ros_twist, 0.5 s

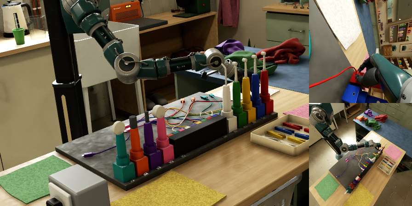R 721 -211 64, 47 -34 -82, 60 80 1, 0, tips 17 36 124, 17 58 125, 6 45 63, -10 43 55, -22 42 50. Base. Camera 687 -1991 710, -18 92 -34, 98 16 -8

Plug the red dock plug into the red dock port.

twist: {linear: {x: 0.006, y: -0.003, z: 0.001}, angular: {x: 0.00, y: 0.00, z: 0.00}}
gripper: {position: 0.000}
thumb: {thumb_x: 0.000, thumb_y: 0.000, thumb_z: 0.000}
index: {index_x: 0.000, index_y: 0.000, index_z: 0.000}
middle: {middle_x: 0.000, middle_y: 0.000, middle_z: 0.000}
ring: {ring_x: 0.000, ring_y: 0.000, ring_z: 0.000}
little: {little_x: 0.000, little_y: 0.000, little_z: 0.000}
cmd_vel: {linear: {x: 0.000, y: 0.000}, angular: {z: 0.000}}
